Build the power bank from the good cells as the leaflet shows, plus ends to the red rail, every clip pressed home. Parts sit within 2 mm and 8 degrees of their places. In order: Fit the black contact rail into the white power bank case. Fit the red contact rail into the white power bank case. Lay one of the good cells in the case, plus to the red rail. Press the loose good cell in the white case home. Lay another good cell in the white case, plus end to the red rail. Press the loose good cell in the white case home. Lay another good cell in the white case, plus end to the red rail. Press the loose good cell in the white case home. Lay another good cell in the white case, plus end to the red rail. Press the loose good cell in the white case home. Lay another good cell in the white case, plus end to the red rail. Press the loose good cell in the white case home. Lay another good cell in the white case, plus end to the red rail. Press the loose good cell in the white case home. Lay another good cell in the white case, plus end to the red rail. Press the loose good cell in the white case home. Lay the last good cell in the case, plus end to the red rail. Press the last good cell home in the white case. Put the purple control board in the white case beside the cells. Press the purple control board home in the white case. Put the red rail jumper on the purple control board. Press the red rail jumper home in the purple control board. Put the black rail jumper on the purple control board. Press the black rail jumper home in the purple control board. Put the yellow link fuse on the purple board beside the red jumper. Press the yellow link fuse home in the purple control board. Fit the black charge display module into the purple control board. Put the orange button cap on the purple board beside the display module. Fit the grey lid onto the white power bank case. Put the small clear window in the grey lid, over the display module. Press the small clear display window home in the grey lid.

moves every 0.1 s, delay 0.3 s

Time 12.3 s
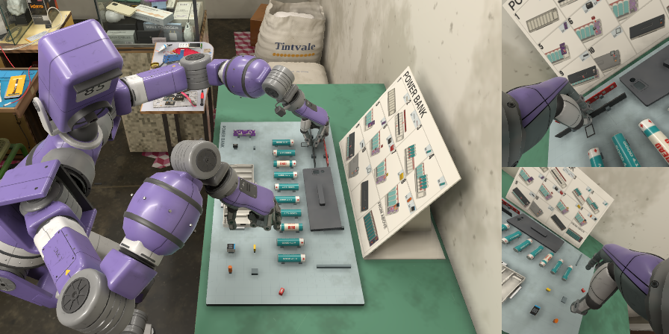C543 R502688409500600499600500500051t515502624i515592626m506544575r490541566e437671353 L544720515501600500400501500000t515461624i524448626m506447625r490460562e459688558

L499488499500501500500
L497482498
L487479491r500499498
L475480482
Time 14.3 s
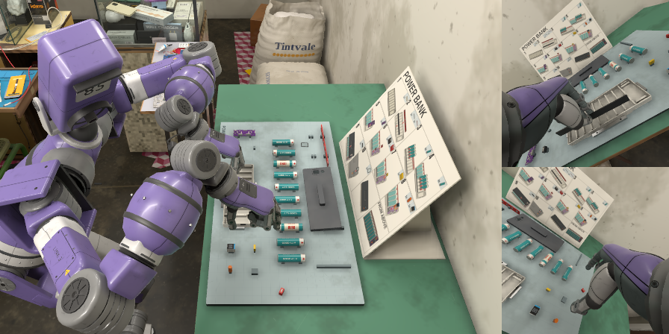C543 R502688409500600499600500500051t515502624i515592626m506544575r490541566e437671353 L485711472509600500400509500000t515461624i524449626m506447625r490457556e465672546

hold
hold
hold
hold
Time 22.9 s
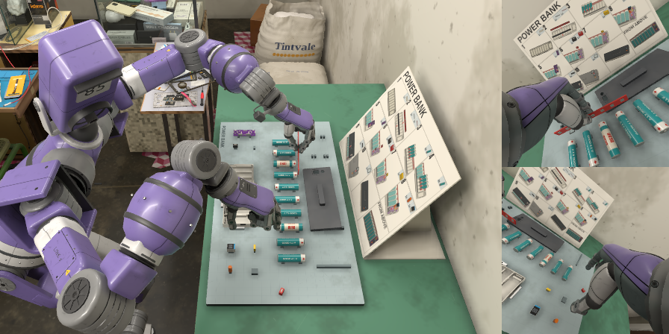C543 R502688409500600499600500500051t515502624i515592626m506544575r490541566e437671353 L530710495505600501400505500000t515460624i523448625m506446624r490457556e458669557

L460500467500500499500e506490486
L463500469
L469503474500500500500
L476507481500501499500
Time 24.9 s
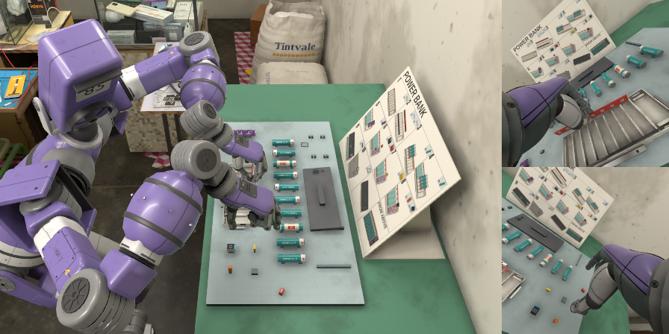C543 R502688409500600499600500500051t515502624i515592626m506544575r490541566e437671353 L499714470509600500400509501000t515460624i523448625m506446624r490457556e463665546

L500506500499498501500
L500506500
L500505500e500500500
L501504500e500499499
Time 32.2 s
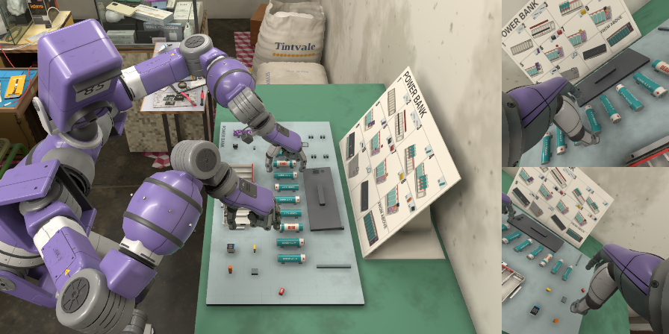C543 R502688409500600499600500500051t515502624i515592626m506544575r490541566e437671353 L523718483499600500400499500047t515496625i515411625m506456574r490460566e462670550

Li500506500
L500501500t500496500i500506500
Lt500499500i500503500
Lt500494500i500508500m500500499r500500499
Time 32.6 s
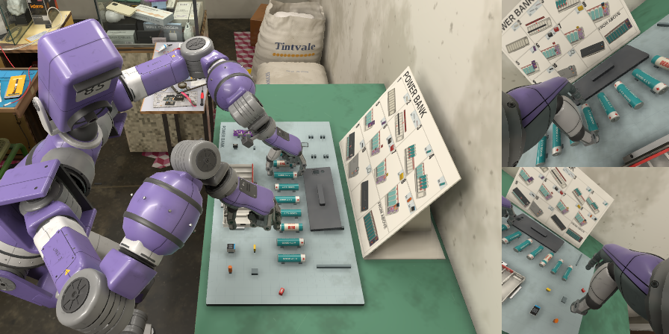C543 R502688409500600499600500500051t515502624i515592626m506544575r490541566e437671353 L523720483500600500400500501043t515494625i515415625m506456574r490460566e463671551

Lt501488500i501513500m500500497r500500497
Lt501485499i501514499
Lt500484499i501515499m500500497r500500497
Lm500500497r500500497
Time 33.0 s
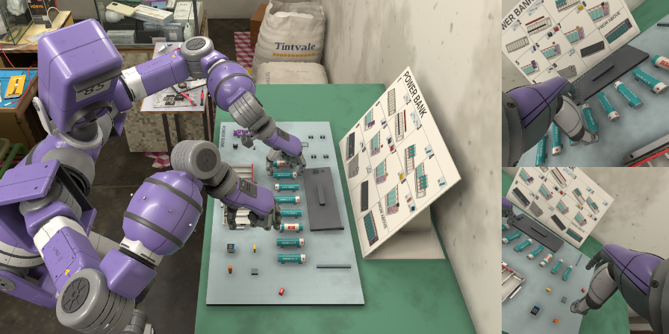C543 R502688409500600499600500500051t515502624i515592626m506544575r490541566e437671353 L523720483500600500400500501041t515493625i515417625m506456573r490460565e463671551

Lm500500497
L500499500t501485499m500500497r500500497
L500494500
L498487500m500500497r500499497
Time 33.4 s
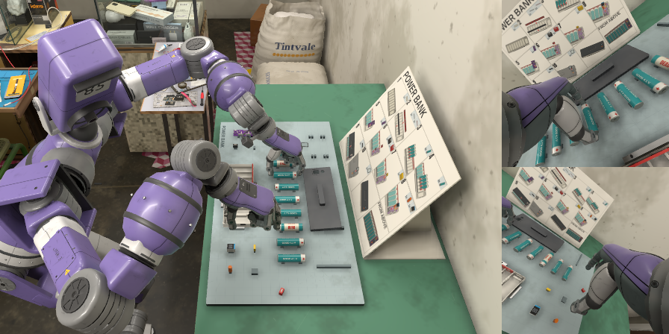C543 R502688409500600499600500500051t515502624i515592626m506544575r490541566e437671353 L523720483500600500400500501040t515492625i515418625m507456569r490460561e463671551

L490480502500500499500
L480477505500500497500m500500497r500499498
L467484507500500495500e486491520
L457493509500500494500e483492523
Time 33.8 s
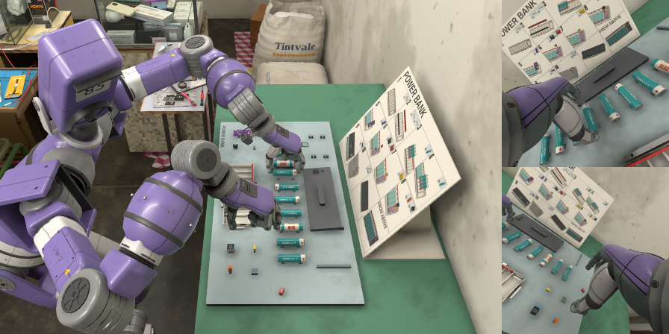C543 R502688409500600499600500500051t515502624i515592626m506544575r490541566e437671353 L522718483500600500400500501040t515492625i515417626m507456566r490459559e462670551

L455500510500500495500m500499499r500499499
L458501509500501496500
L465502507500501496500
L472504506500500497500
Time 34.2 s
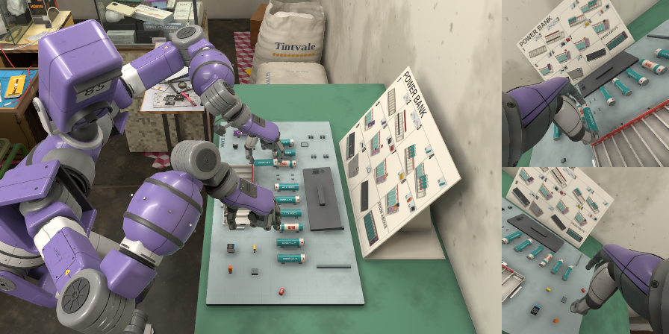C543 R502688409500600499600500500051t515502624i515592626m506544575r490541566e437671353 L507711486508600500400508501040t515492625i515417626m507456563r490458557e457667558

L483506503
L493507501500500500500
L498505500
hold
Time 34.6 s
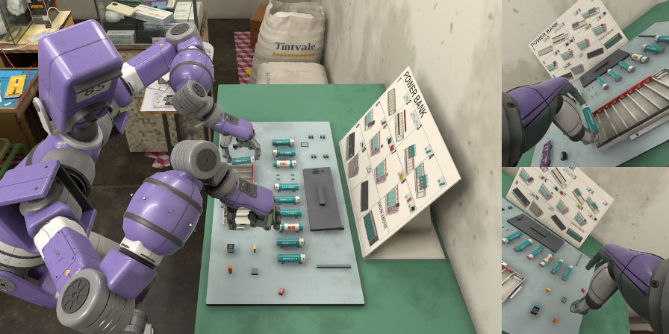C543 R502688409500600499600500500051t515502624i515592626m506544575r490541566e437671353 L494712489514599500401514501040t515492625i515417626m507455563r490457556e452667565

hold
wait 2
L499503500
L499506500501499500500e502499497
L499506500e502499497
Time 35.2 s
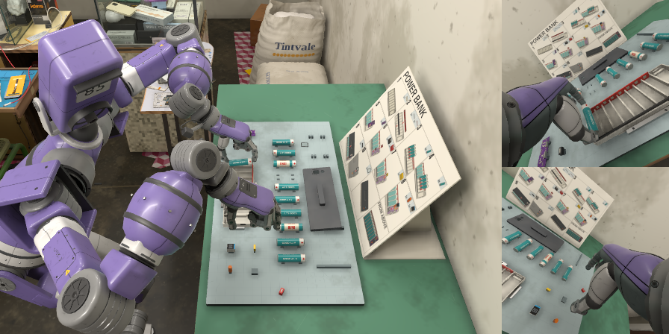C543 R502688409500600499600500500051t515502624i515592626m506544575r490541566e437671353 L492714489514599500401514501040t515492625i515417626m507455563r490457556e451668565

L500504500e501501499
L499503500e500500500
L497501500
L498501500500500502500
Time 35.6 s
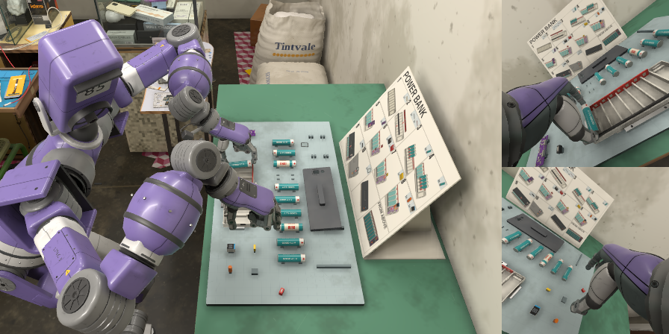C543 R502688409500600499600500500051t515502624i515592626m506544575r490541566e437671353 L492716489514599501401514501040t515492625i515417626m507455563r490457556e452668565

L500501500500500505500
L501502500500500507500
L502502500500500508500
L502502500500500507500
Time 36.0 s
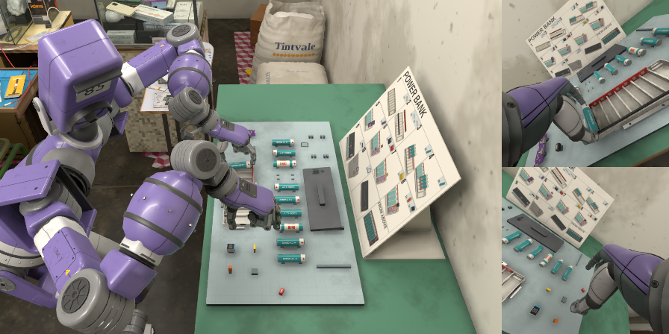C543 R502688409500600499600500500051t515502624i515592626m506544575r490541566e437671353 L491717489512599501401512500040t515492625i515417626m507455563r490457556e452668565

L501502500500500505500t500489500i501512499
L501501500t500496500i500504500
Lt500501500i500499500
L501501500t500501500i500498500
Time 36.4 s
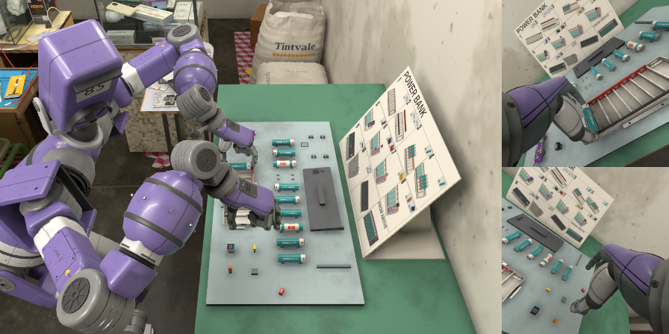C543 R502688409500600499600500500051t515502624i515592626m506544575r490541566e437671353 L491718489501600500400501500040t515492625i515417626m507455563r490457556e453668564

L501500500t500501500i500498500
L501496500t500502500i500498500
L500493501t500501500i500502500m500501512r500502510
L500493501i500509500
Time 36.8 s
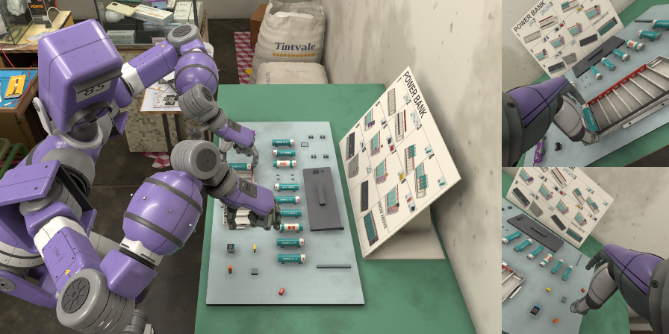C543 R502688409500600499600500500051t515502624i515592626m506544575r490541566e437671353 L492718489500600500400500500044t515494625i515415625m507455563r490457556e453668564

L500494500t500501500i500511500
Lt500496500i501501500m500500502
Lt500488499i501505499m500500498r500500499
Lt500497500i500504500m499500500r500501500
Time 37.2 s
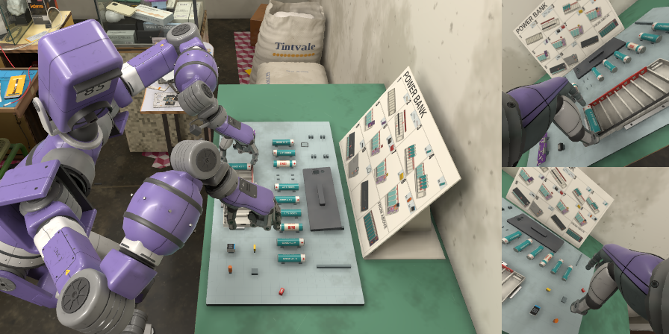C543 R502688409500600499600500500051t515502624i515592626m506544575r490541566e437671353 L492715489500600501400500500042t515495625i515420626m507457574r490460565e452668564

Lt500495500r500500501
Lt500496500m500500501r500500501
hold
Lt500495500
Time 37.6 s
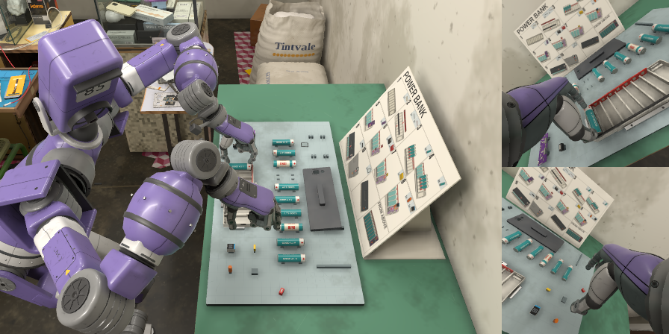C543 R502688409500600499600500500051t515502624i515592626m506544575r490541566e437671353 L492715489500600501400500500032t515489624i515426625m506457574r490460565e452667564

Lt500495500
L500502500t500497500i500503499
L500505500t500492499i501509498m500500498r500500498
L500506500t500499500i500499500m500500501r500501500
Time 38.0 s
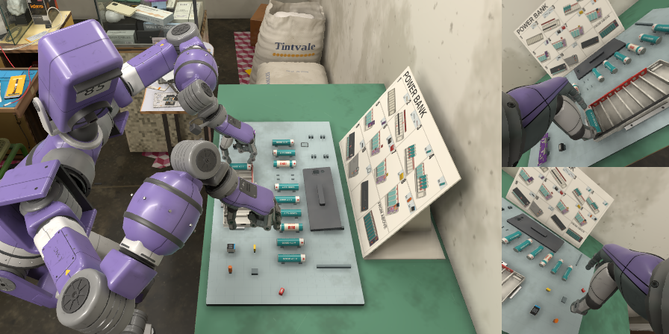C543 R502688409500600499600500500051t515502624i515592626m506544575r490541566e437671353 L492715489500600501400500500026t515483624i515427626m506457574r490460566e452667564

L500507501t500499500m500500501r500500501
L500509501r500500501
L500509501i500494501
Lt500501501
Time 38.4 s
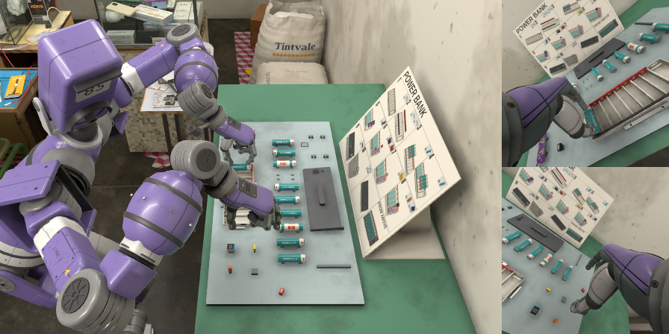C543 R502688409500600499600500500051t515502624i515592626m506544575r490541566e437671353 L492716489500600500400500500020t515479624i515431625m506457574r490460565e453668564

Lt500502501i499495501
Li499495501
hold
Lt500503500
hold
L501505501t500504500i499495500
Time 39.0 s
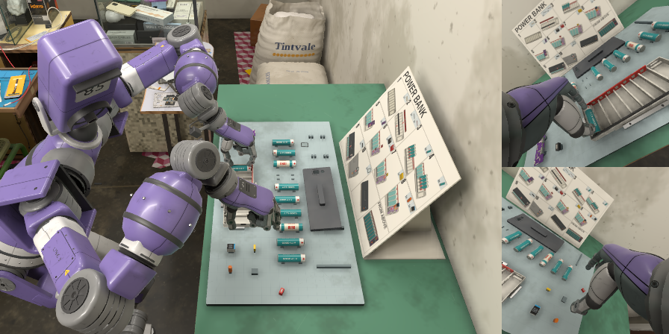C543 R501688409500600499600500500051t515502624i515592626m506544575r490541566e437671353 L492717489500600500400500501021t515478624i515428625m506457574r490460566e453669564

L501499501t500504501
L502492502t500506501i499492501
L510486509t500509500i499490500
L520484518t500511500i500490500e489495511
L528490526t500514499i501488499e487498513
L534496531t500510500i501492500
L536500532
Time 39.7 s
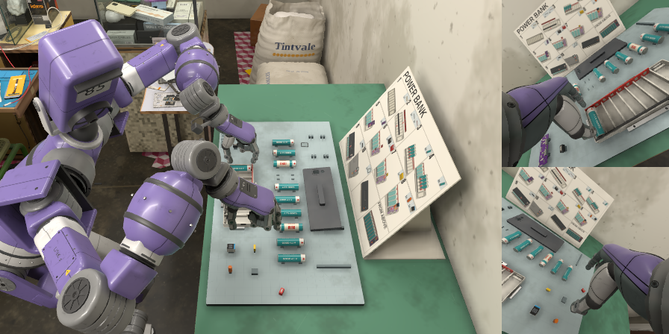C543 R502688409500600499600500500051t515502624i515592626m506544575r490541566e437671353 L494714491500600501400500500032t515485625i514420626m506457574r490460566e452668565

L537500532i500499500
L534500531
L531501528
L525506523
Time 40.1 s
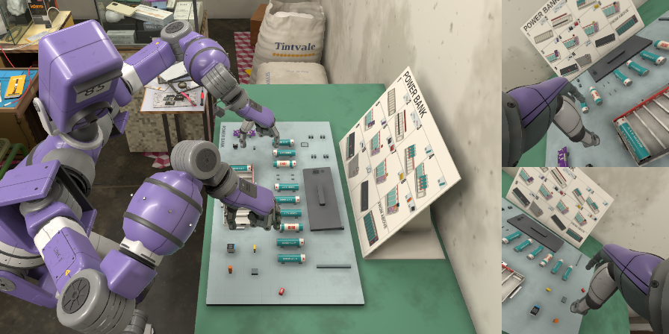C543 R502688409500600499600500500051t515502624i515592626m506544575r490541566e437671353 L505711502500600501400500500050t515498624i515408626m506457574r490460566e447669570

L518511516
L509512508
L503510502
L500506500
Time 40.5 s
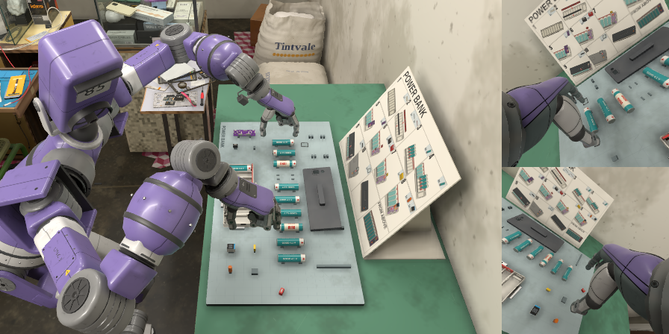C543 R502688409500600499600500500051t515502624i515592626m506544575r490541566e437671353 L520712515499600500400499500051t515499625i515408625m506457574r490460566e446672572

hold
hold
hold
hold
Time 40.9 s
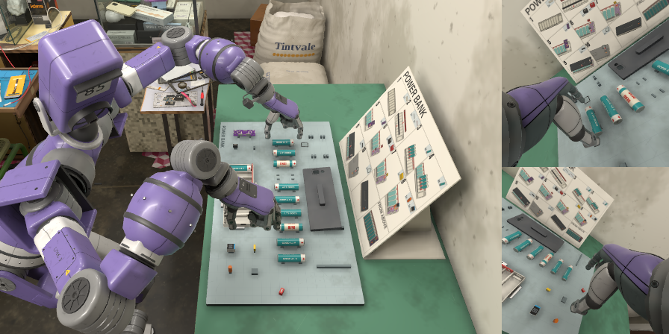C543 R502688409500600499600500500051t515502624i515592626m506544575r490541566e437671353 L523716518500600501400500500051t515499625i515408625m506457574r490460566e446674572

L499504500e498497501
L499508499
L499508499
L500506500t500499500i500502500
L500505500t500497500i500505500
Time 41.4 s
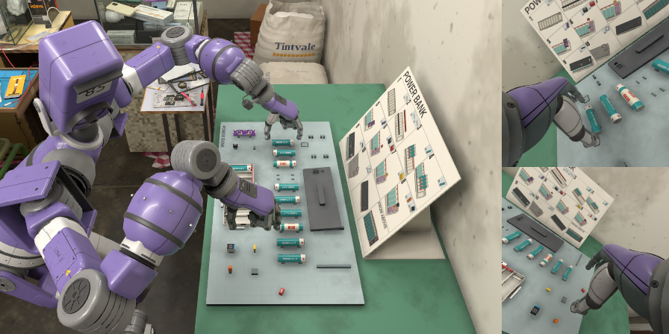C543 R502688409499600499600501500051t515502624i515592626m506544575r490541566e438671353 L523718518500600501400500500051t515499625i515408625m506457574r490460566e446674572

hold
Lt500497500i500505500
Lt500497500i500505500
Lt500497500i500505500
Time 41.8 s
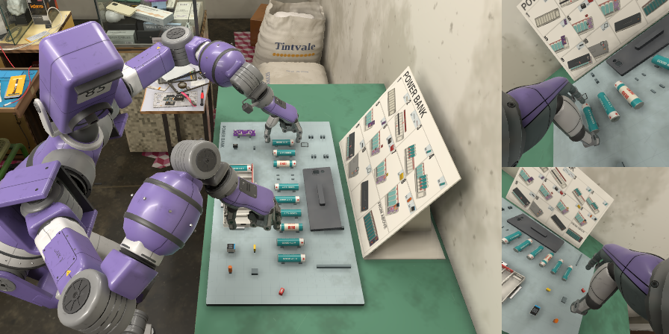C543 R502688409500600499600500500051t515502624i515592626m506544575r490541566e438671353 L523720518500600501400500500048t515497625i515412625m506457574r490460566e446675572

Lt500497500i500505500
Lt500501500i500501500
Lt501495500i501506500m500500499r500500499
Lt501489500i501511499m500500497r500500497
Lt501485500i501514499
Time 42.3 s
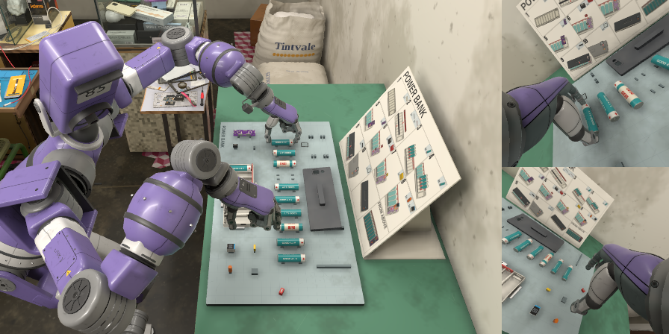C543 R502688409500600499600500500051t515502624i515592626m506544575r490541566e438671353 L523720518500600501400500500043t515494625i515417625m506457574r490460566e446675572

L500499500m500500497r500500497
L500493500t501484499i501514499m500500497r500500497
L499486499m500500497r500500497
L492479491500500499500i501515498m500500497r500500497
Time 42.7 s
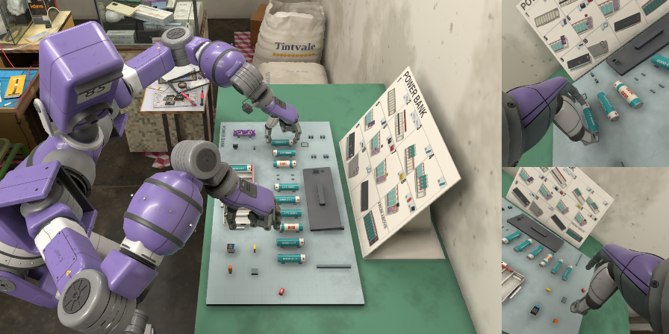C543 R502688409500600499600500500051t515502624i515592626m506544575r490541566e438671353 L523720518500600501400500500041t515493625i515418625m506457572r490460563e446675572

L483478482500500497500t500486499m500500497r500499497
L474486473500500496500
L467494466500500496500m500500497r500499498
L464500462500500497500e507491492
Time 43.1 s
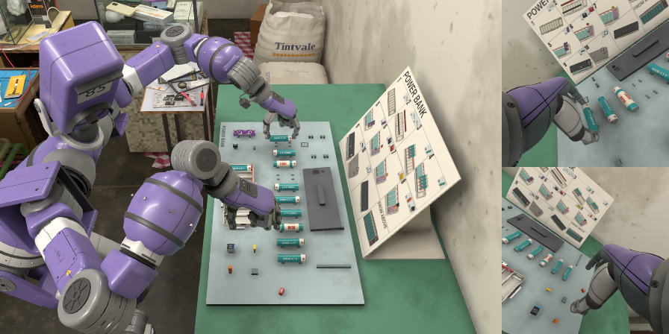C543 R502688409500600499600500500051t515502624i515592626m506544575r490541566e438671353 L520713515501600500400501500040t515493625i515418625m506456568r490460560e446673572

L466501463500500497500
L467501465500500496500m500499498r500499499
L469501467500500497500
L474501472500500497500
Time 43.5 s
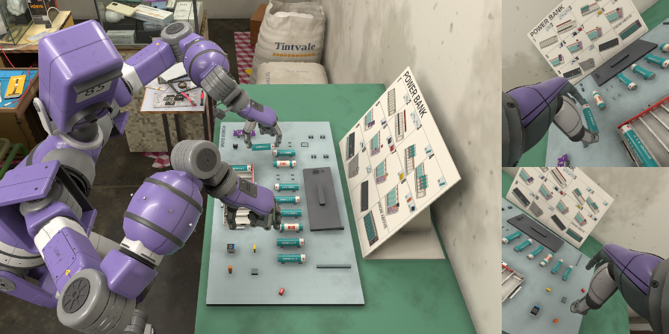C543 R502688409500600499600500500051t515502624i515592626m506544575r490541566e438671353 L507711500508600501400508500041t515493625i515419625m506456565r490459557e447670570

L479503477500500498500
L487506486500500499500
L494507493
L498505498
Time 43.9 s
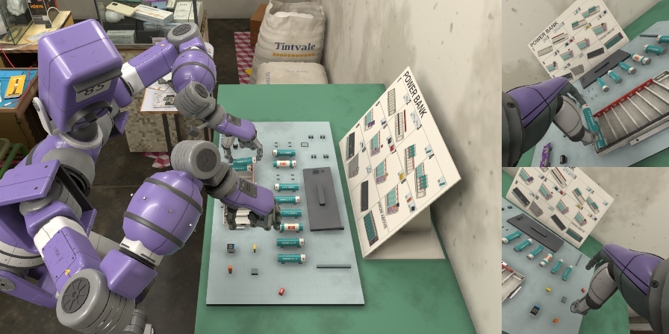C543 R502688409500600499600500500051t515502624i515592626m506544575r490541566e437671353 L496711488513599501401513500041t515493625i515419625m506455563r490458556e453667563

hold
hold
hold
hold
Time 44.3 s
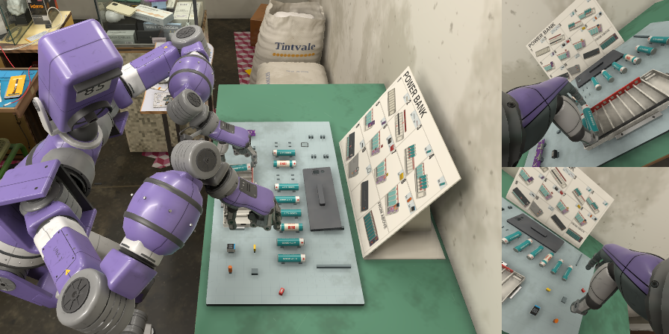C543 R502688409500600499600500500051t515502624i515592626m506544575r490541566e437671353 L492714484514599501401514500041t515493625i515419625m506455563r490458556e456667559

L500502500e499497501
L500505500499499500500
L500505500
L500504500
L499502500
L497501500500500501500
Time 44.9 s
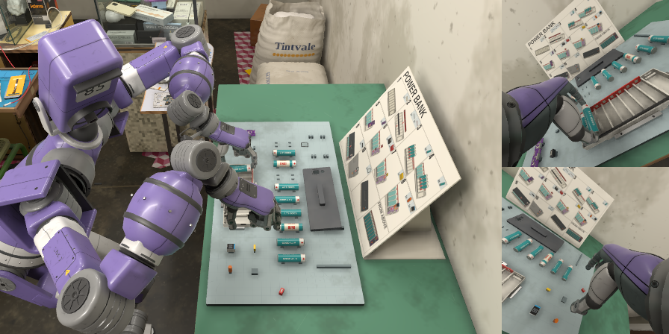C543 R502688409500600499600500500051t515502624i515592626m506544575r490541566e437671353 L492715484514599500401514499041t515493625i515419625m506455563r490458556e456667559

L498501500500500503500
L500501500500500505500
L501502500501500507500
L501503500501500507500
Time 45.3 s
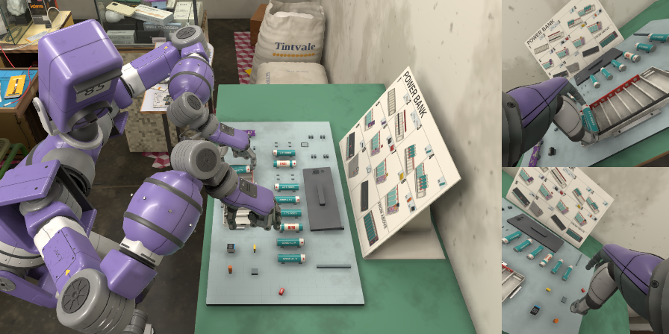C543 R502688409500600499600500500051t515502624i515592626m506544575r490541566e437671353 L491716484513599500401513499041t515493625i515419625m506455563r490458556e456667559

L501503500500500506500
L501502500500500505500t501489500i501511499r500499499
L501501500t500497500i500504500r500499500
L501500499t500501500i500499500r500501500
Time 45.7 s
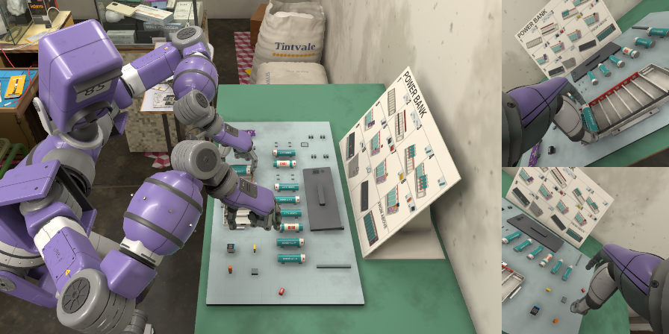C543 R502688409500600499600500500051t515502624i515592626m506544575r490541566e437671353 L491717484504600501400504499041t515493624i515418625m506455563r490458556e457668559

L501500500t500501500r500501501
L501499500t500502500i500498500
L500496501t500502500i500498500
L499493501499501500500t500498500i500503500m500501511r500502509
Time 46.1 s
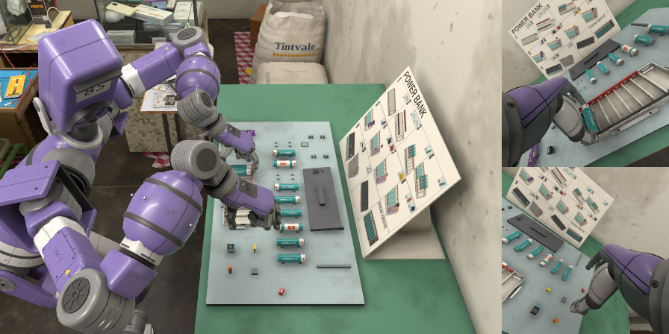C543 R502688409500600499600500500051t515502624i515592626m506544575r490541566e437671353 L492717483500600501400500499043t515494624i515417625m506455563r490458556e457668558

L499493500t501491500i501509500m500501510r500502508
L500494500t501486500i501514499m500500504r500500503
Lt500498500i500502500m500500503r500500503
L500499500t500498500i500503500
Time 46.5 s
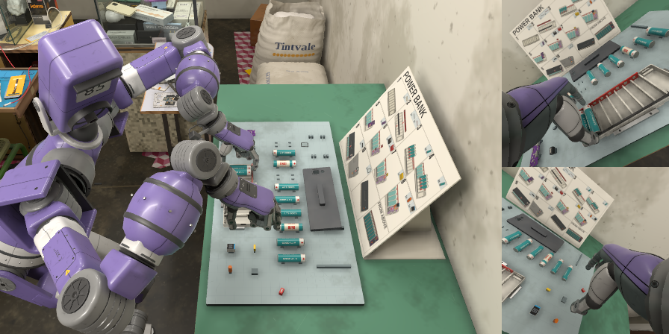C543 R502688409500600499600500500051t515502624i515592626m506544575r490541566e437671353 L492716484500600500400500500044t515495624i515416625m506456565r490459559e456667559

Lt500498500
Li500503500
Lt500495500
Lt500498500
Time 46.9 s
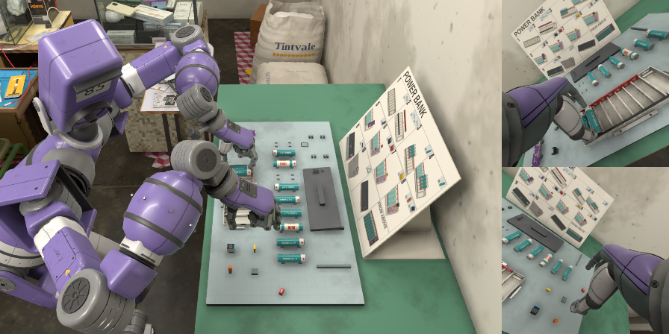C543 R502688409500600499600500500051t515502624i515592626m506544575r490541566e437671353 L492714484500600500400500500032t515487625i515424625m506457573r490460566e456667559

Lt500493499i500506499m500500499r500500499
Lt500498500i499500500m500499500r500500499
L500503500t500496500i500502500
L500505500t500501500i500497501m500500501r500500501
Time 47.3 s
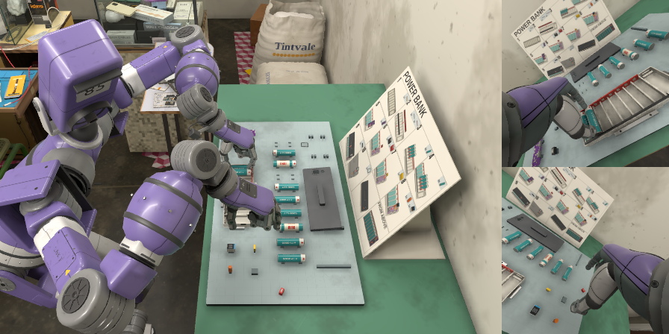C543 R502688409500600499600500500051t515502624i515592626m506544575r490541566e437671353 L492714484500600500400500500025t515482625i516427625m506457574r490460566e456667559

L500506500r500500501
L500507500
L500508501i499497500
L500508501
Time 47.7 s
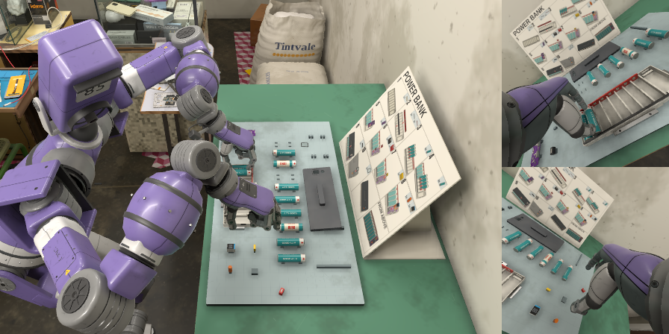C543 R502688409500600499600500500051t515502624i515592626m506544575r490541566e437671353 L492715484500600500400500500021t515479624i515429625m506456574r490460566e456667559

L500506501t499501500i499496500
Lt499501501
hold
Lt499502501i499496501
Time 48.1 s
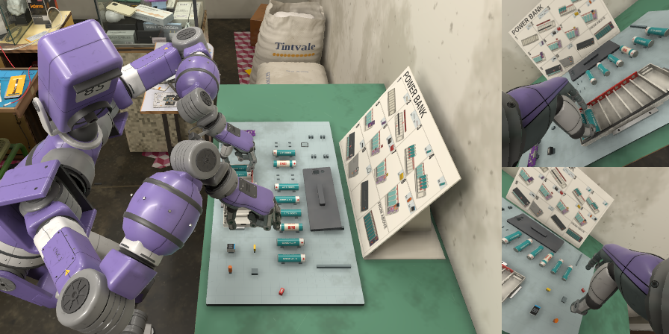C543 R502688409500600499600500500051t515502624i515592626m506544575r490541566e437671353 L492717483500600499400500500021t515479624i515429625m507457574r490460566e456668559

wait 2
L500498501
L503491500t499505500i500496500e499492498
L514485495t500508500i501492500e502490493
L526484489t500512500i500489500e507492487
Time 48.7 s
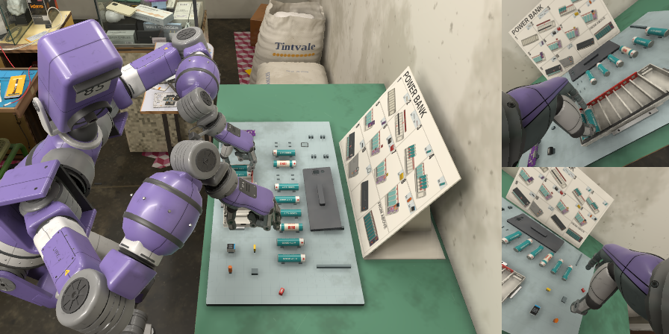C543 R502688409500600499600500500051t515502624i515592626m506544575r490541566e437671353 L492717483500600499400500500023t515479625i515426626m507457574r490460566e456668559

L537490485t500512500i500489500e512497480
L544496482e515501475
L545501482e515504474
L542502483e513503475
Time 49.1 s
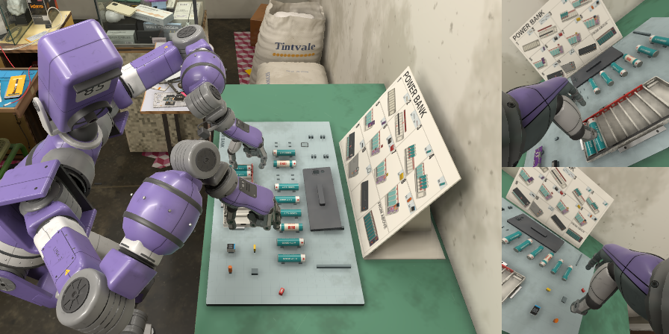C543 R502688409500600499600500500051t515502624i515592626m506544575r490541566e437671353 L499711481499600500400499500038t514490625i515416626m507457574r490460566e458665556

L534505486
L523510490
L512513495
L504511499
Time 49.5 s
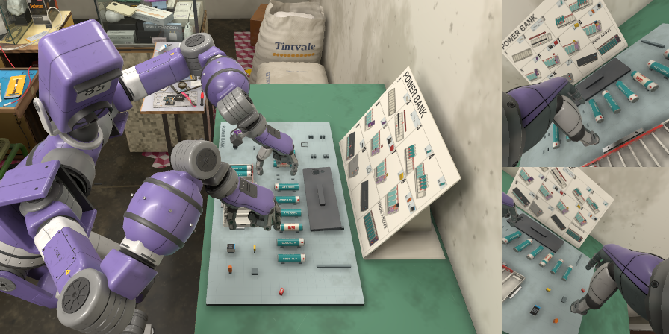C543 R502688409500600499600500500051t515502624i515592626m506544575r490541566e437671353 L516711474499600500400499500047t514496625i515411626m507457574r490460566e464666545

hold
L500502500
hold
hold
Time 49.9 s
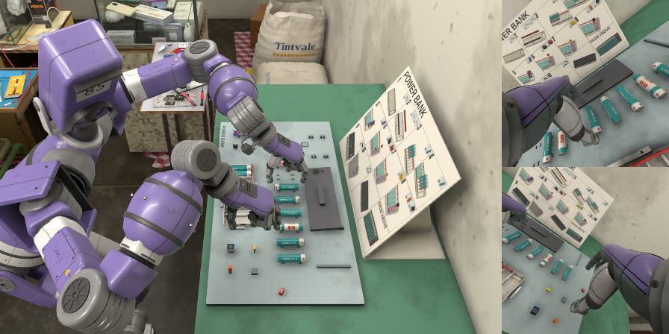C543 R502688409500600499600500500051t515502624i515592626m506544575r490541566e437671353 L523716472499600500400499500047t514496625i515411626m507457574r490460566e467669541

hold
L500504500
L501509500501501500500
L501510500
L500507500i500501500
L499504500t500497500i500503500
